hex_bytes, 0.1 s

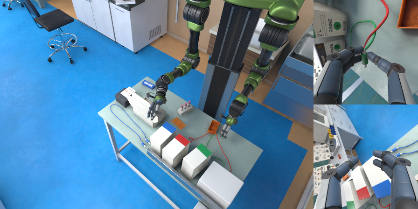R -33 1053 779, -40 63 -67, -26 62 74, 30, tips 0 -24 145, 12 24 147, -12 23 147. L 449 1248 770, -36 78 -51, 46 62 64, 7, tips 0 11 142, 12 -13 145, -12 -14 146. Base. Camera 2206, 0 77 64, 100 0 0

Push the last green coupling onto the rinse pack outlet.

800800800800800800C228008008008008008008008008008007D081C81184D8DDFFF800800800800800800800800800800800800
